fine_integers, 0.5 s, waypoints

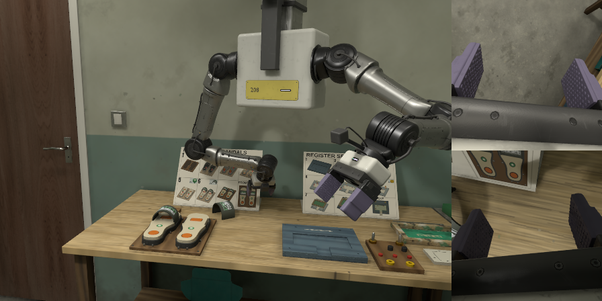R -91 -122 113, -42 -40 -82, -68 73 0, 91. L 565 375 354, 45 -45 -77, -71 -71 0, 94. Base. Camera 1224 532 576, -83 -53 -19, -54 84 1
-9068,-12208,11306,9338,-23755,2998,9064,56503,37487,35405,25269,-10454,9110,9400,0,0,0

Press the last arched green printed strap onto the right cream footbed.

-9013,-12194,11288,9355,-23754,2994,9064,56511,37500,35413,25271,-10454,9111,9400,919,-2111,665
